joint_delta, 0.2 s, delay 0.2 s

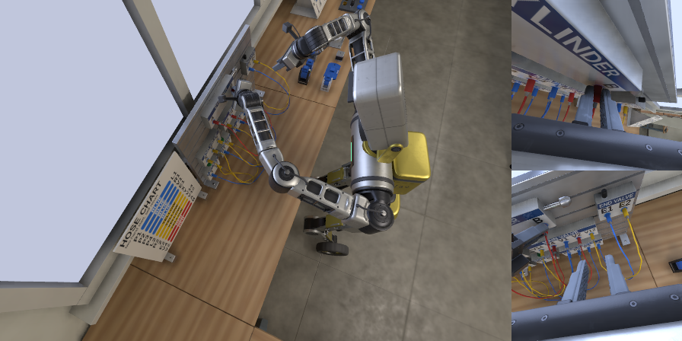R joints 149 69 -109 123 -91 97 -112, 400 -324 403, 59 -22 -77, -35 -94 0, 27. L joints 100 -11 -88 53 -94 41 -109, 568 -248 326, 47 -69 -55, -18 -69 70, 12. Torso joints 362. Base. Camera 330 456 1155, 11 -39 -91, -99 -14 -6

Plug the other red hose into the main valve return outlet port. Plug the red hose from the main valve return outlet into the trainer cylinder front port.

R501500501502501501501500 L509520482550462483563489 B500500500
